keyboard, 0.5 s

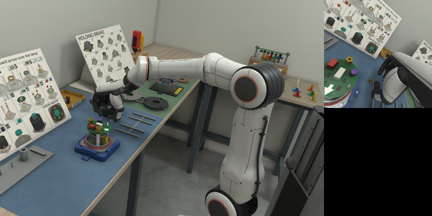R -144 583 992, -6 100 3, -85 -7 52, 12, tips 24 43 155, 25 91 157, 9 62 105, -14 57 93, -31 55 84. Base. Camera 1489, 6 45 89, 99 -14 0

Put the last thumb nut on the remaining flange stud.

> a7 f27 w1
